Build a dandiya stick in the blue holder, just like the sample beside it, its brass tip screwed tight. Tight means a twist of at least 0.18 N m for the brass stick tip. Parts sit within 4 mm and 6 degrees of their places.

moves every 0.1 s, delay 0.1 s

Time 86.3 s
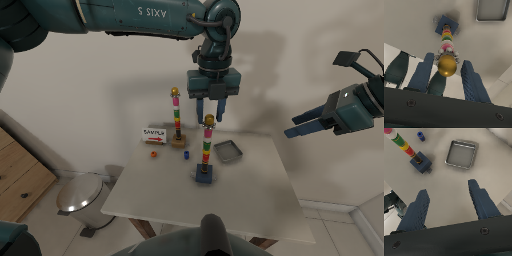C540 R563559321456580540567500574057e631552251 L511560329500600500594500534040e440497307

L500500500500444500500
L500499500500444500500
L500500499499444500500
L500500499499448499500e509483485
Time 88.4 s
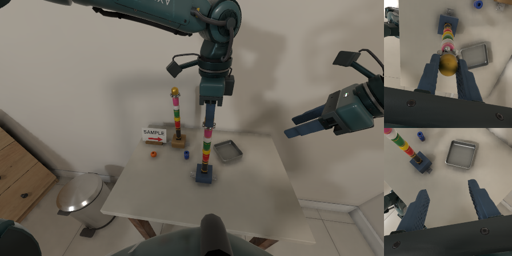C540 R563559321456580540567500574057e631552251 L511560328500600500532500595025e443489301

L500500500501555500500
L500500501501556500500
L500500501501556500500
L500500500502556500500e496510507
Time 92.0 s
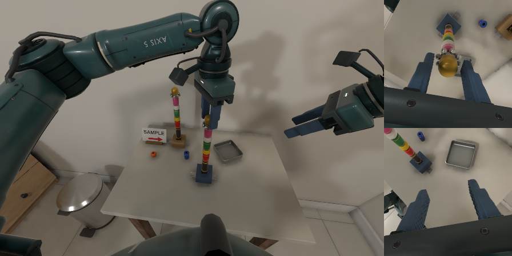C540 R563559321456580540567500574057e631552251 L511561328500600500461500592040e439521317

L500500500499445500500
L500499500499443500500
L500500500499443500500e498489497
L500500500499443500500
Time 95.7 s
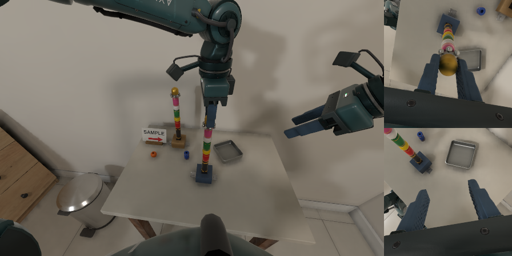C540 R563559321456580540567500574057e631552251 L511561328500600500498500600024e445487299

L500500500500504500500
L500500500500523500500
L500500500501545500500
L500500500501555500500
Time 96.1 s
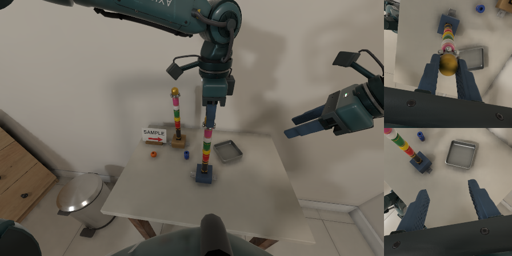C540 R563559321456580540567500574057e631552251 L511561328500600500522501598024e443489301

L500500500501556500500
L500500501501556500500
L500500501502557500500
L500500501502557499500e495511507
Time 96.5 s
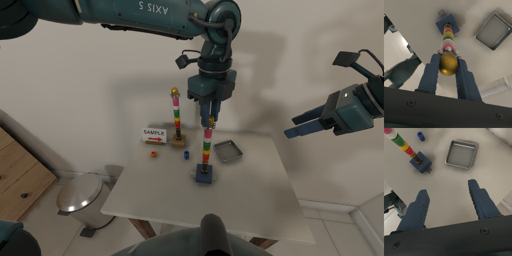C540 R563559321456580540567500574057e631552251 L511561328499600499588501548024e440496306

L500500500501557499500
L501500500501557499500
L501500500501557499500
L500500500501557499500
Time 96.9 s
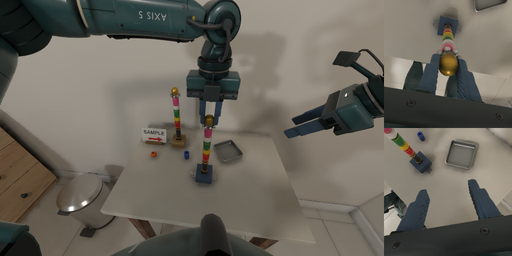C540 R563559321456580540567500574057e631552251 L511561328499600500594501465024e439502310

L500500500501557499500
L500500500501556499500e497510505
L500501500501556500500
L500501500501557500500
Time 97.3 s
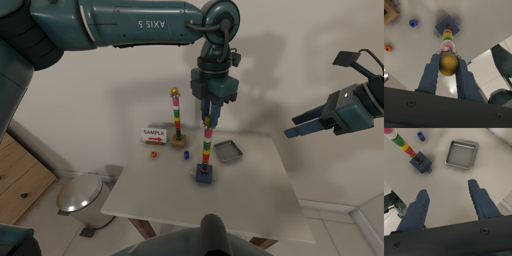C540 R563559321456580540567500574057e631552251 L511561328500600500536500407024e438507312

L500500500501557500500
L500501500501557500500
L500501500501557500500e500508503
L500501501501557500500
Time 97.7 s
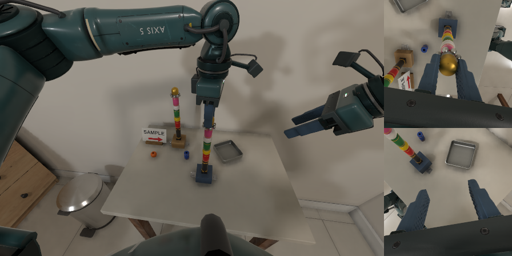C540 R563559321456580540567500574057e631552251 L511561328500600500453500412024e438512314

L501501501501557499500
L501501500501557499500
L500501500501557499500
L500501500501557499500e500506502
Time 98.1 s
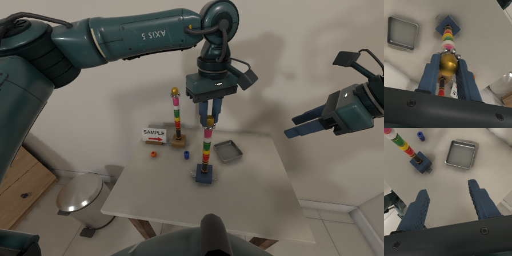C540 R563559321456580540567500574057e631552251 L511561328500600499403499478024e438517316

L501501500501556499500
L501501500501556499500
L501501500501557499500
L500501500501557499500
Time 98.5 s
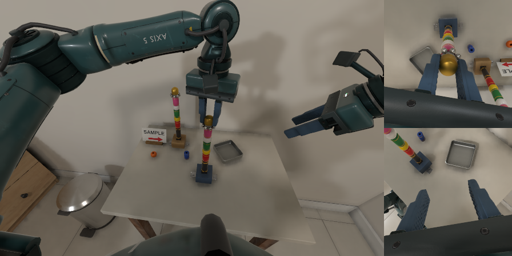C540 R563559321456580540567500574057e631552251 L511561328499600499419500558024e439520317

L500501500501553499516
L500501500500534499500
hold
L500500500500502500500
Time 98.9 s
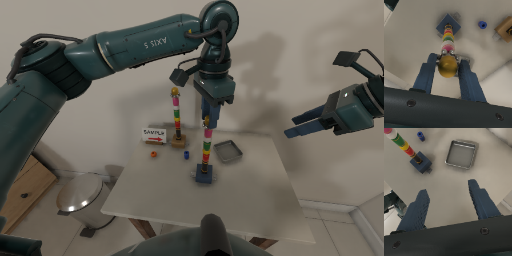C540 R563559321456580540567500574057e631552251 L511561328500600500468500595040e439522317

L500499500500496500500
L500500500500476500500
L500500500500455500500e499491498
L500500500499445500500
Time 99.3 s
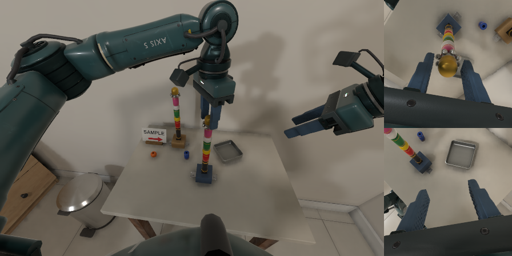C540 R563559321456580540567500574057e631552251 L511561328500600500446500584040e438521317

L500500500499443500500
L500500500499443500500
L500500500499443500500
L500500500499443500500e498488496
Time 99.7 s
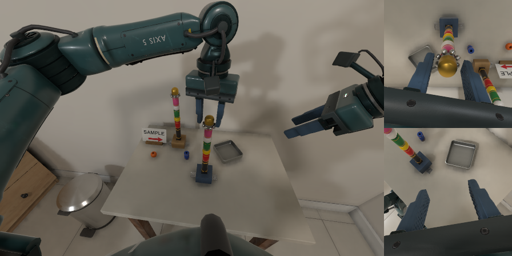C540 R563559321456580540567500574057e631552251 L511561328500600500401500515040e438518316

L501500500499444500500
L500499500500444500500
L500500500499443500500
L500500500499443500500
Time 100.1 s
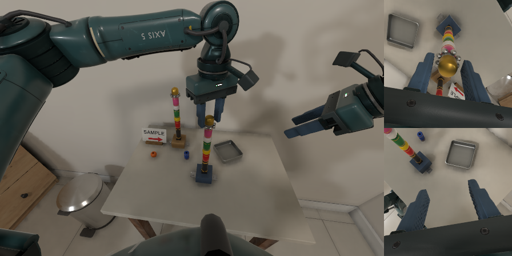C540 R563559321456580540567500574057e631552251 L511561328500600500423500436040e438513315

L500500500499443500500
L500499500500443500500
L500500500500444500500e500487494
L500500500499444500500
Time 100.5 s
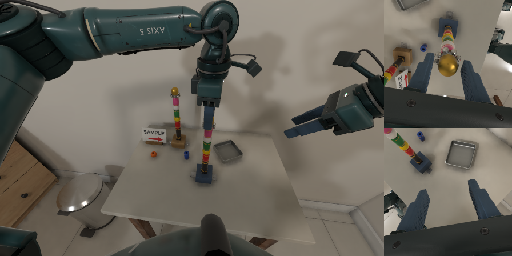C540 R563559321456580540567500574057e631552251 L511561328500600500499500400040e438508313

L501500500499443499500
L501500500500443500500
L500500500499443500500
L500499500499443500500e502485493
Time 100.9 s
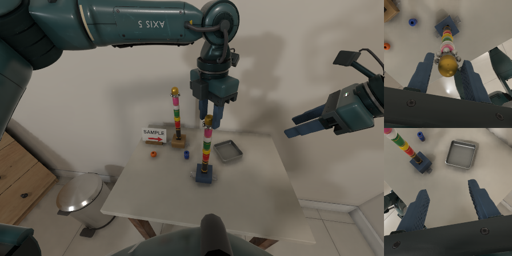C540 R563558321456580540567500574057e631552251 L511561328500600500574500433040e438504310

L500499500499443500500
L500500500500444500500
L500500500500444500500
L500500500499443500500
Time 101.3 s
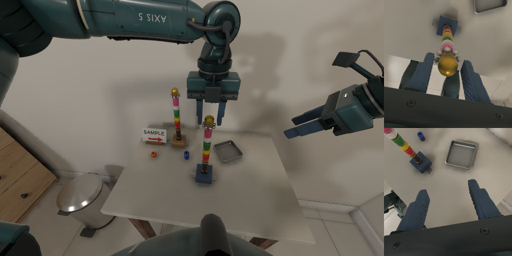C540 R563559321456580540567500574057e631552251 L511561328500600500599500512040e440498307

L501500500499443499500e505485489
L500500500499443499500
L500499500499444500500
L500500500499444500500
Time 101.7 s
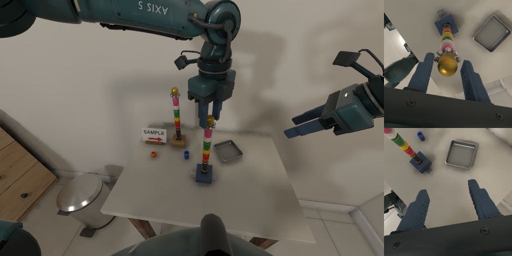C540 R563558321456580540567500574057e631552251 L511561328500600500556500583040e442491303

L500500500499447500500
L500500500500467500500
L500500500500488500500
L500500500
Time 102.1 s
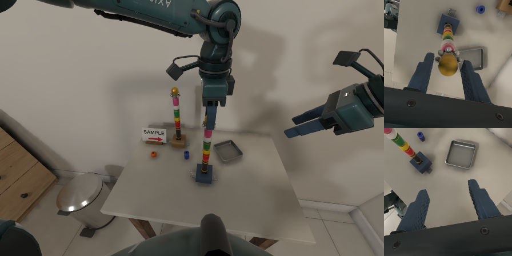C540 R563558321456580540567500574057e631552251 L511561328500600500499500600040e444487299

hold
hold
hold
L500499500500501500460
hold
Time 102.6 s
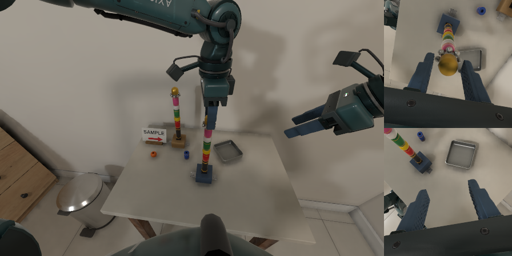C540 R563558321456580540567500574057e631552251 L511561328500600500499500600040e444488300

L500500500500500500500
hold
hold
hold
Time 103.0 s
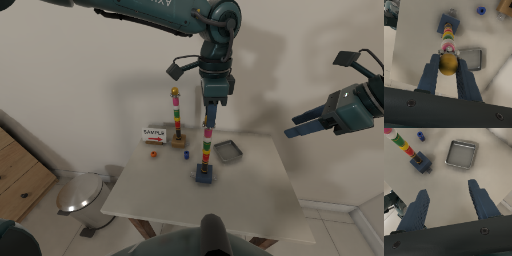C540 R563558321456580540567500574057e631552251 L511561328500600500499500600025e444488300

L500500500500504500500
L499500500501523500500
L499500500501545500500
L500500501501555500500
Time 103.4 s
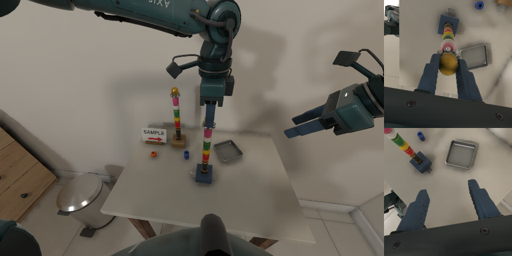C540 R563558321456580540567500574057e631552251 L511561328500600500533500595025e442490302

L500500501501556501500
L500500501502556500500e495512509
L500500500502557500500
L500500500502557500500
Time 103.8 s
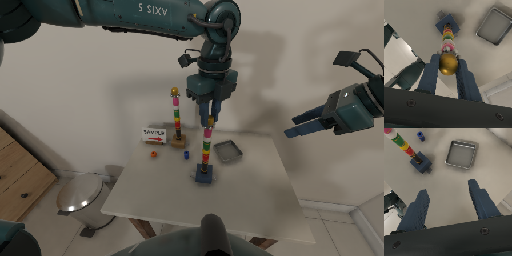C540 R563559321456580540567500574057e631552251 L511561328499600500592501538025e440497306

L500500501501557499500
L500500501501557499500
L501500500501557499500e497511506
L501500500501557499500
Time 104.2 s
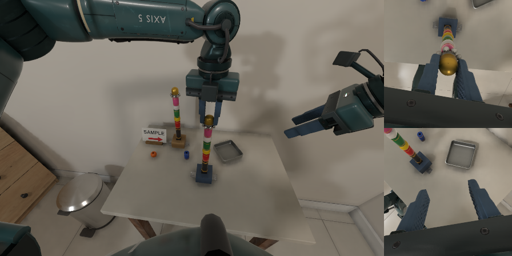C540 R563559321456580540567500574057e631552251 L511561328499600500589500455025e439502310

L500500500501556499500
L500501500501556499500
L500501500501557500500
L500501500501557500500e499509504
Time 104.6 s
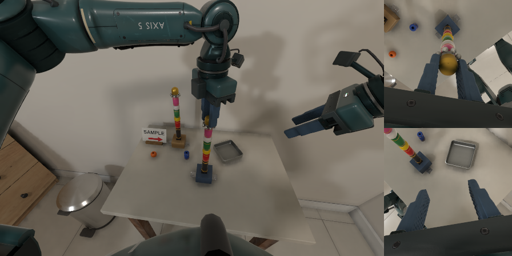C540 R563559321456580540567500574057e631552251 L511561328500600500525500403025e438508313

L500501500501557500500
L500501500501557500500
L500501501501557500500
L500501501501557499500
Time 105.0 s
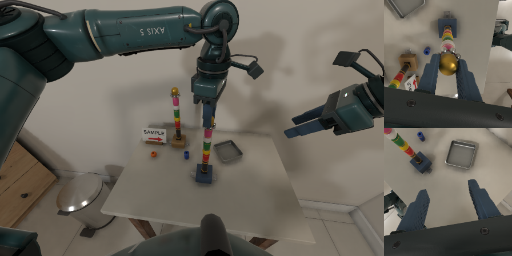C540 R563559321456580540567500574057e631552251 L511561328500600499444499417025e438513315

L501501500502557499500e499508503
L501501500502556499500
L501501500501557499500
L500501500501557499500
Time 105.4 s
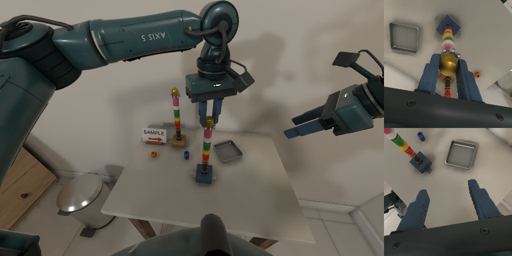C540 R563559321456580540567500574057e631552251 L511561328500600499401500488025e438517316

L500501500501557499500
L501501500501557499500e501507502
L501501500501557499500
L501501500501557499500
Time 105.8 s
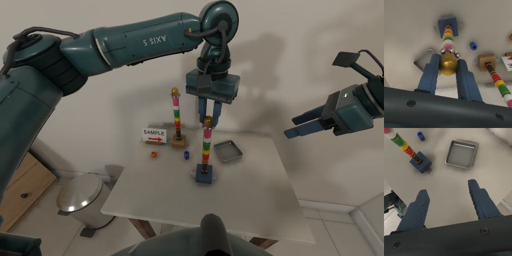C540 R563559321456580540567500574057e631552251 L511561328500600500426500567025e438520317

L500501500501553500500
L500501500500533500500
L500501500500512500500
hold
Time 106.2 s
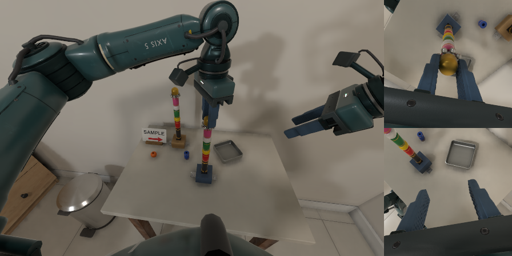C540 R563559321456580540567500574057e631552251 L511561328500600500468500595025e439522317

hold
L500501500500500500515
hold
hold
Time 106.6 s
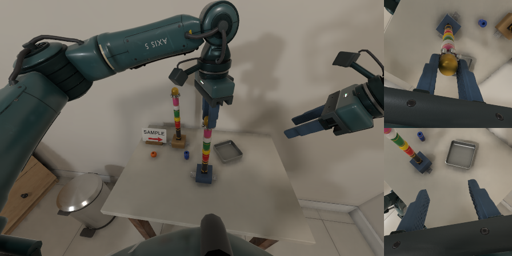C540 R563559321456580540567500574057e631552251 L511561328499600500469500595036e439523317

hold
L500499500500495500500
L500500500500476500500
L500500500500455500500e498493498
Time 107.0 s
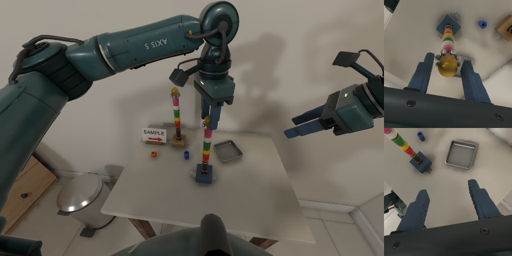C540 R563559321456580540567500574057e631552251 L511561328499600500454500589040e439522317

L500500500499445499500
L500500500499444499500
L500500500499444500500e498490497
L500500500499443500500
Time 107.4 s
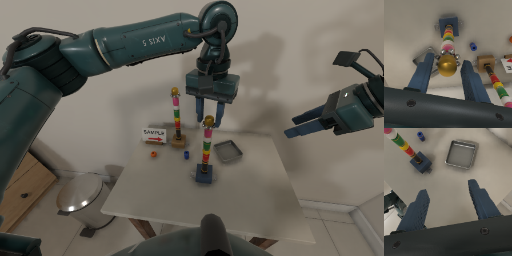C540 R563559321456580540567500574057e631552251 L511561328500600500404500526040e438518316

L500499500499443500500
L500500500499443500500
L500500500499443500500
L501500500499443500500
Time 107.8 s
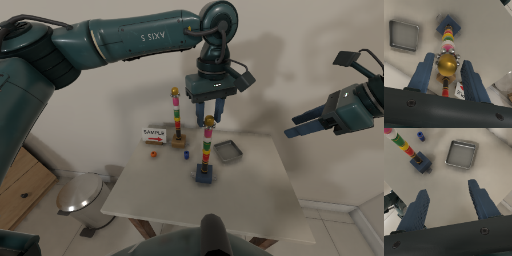C540 R563559321456580540567500574057e631552251 L511561328500600500417500444040e438515315

L500500500499444500500e499488496
L500500500500444500500
L500500500500443500500
L500500500499443500500
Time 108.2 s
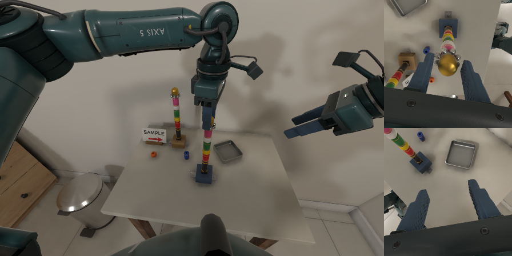C540 R563559321456580540567500574057e631552251 L511562328500600500487500401040e438510314

L500499500499443499500
L500499500500444500500e501487494
L500500500499444500500
L501500500499443500500
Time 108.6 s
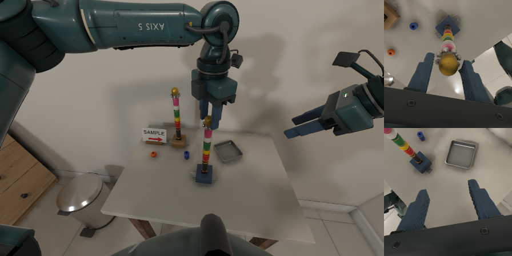C540 R563559321456580540567500574057e631552251 L511561328500600500566500425040e438505311

L500500500499443500500
L500500500500443500500e502485492
L500500500500444500500
L500500500499444499500
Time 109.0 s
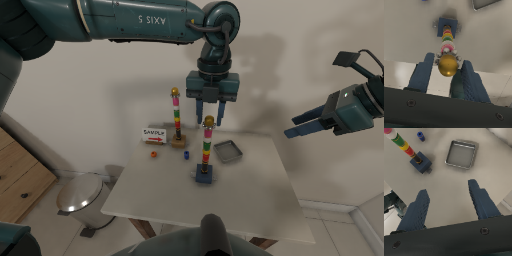C540 R563559321456580540567500574057e631552251 L511561328499600501600501500040e439500308

L500500500499443499500
L500500500499443500500e506484489
L500499500499444500500
L500499500499444500500
